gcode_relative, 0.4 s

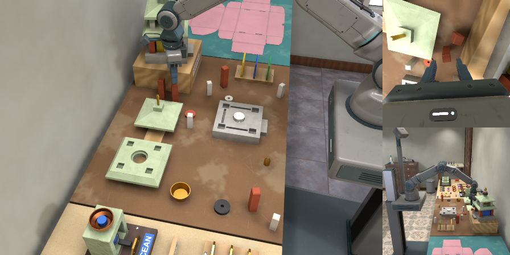R 697 -58 130, 0 0 -100, 40 -91 0, 44. Base. Camera 383 860 873, 18 -67 -72, -96 -26 0

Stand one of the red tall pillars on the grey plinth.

G91 G1 X0.9 Y-0.5 Z-12.1 A0.0 B0.0 C1.5 S44.0
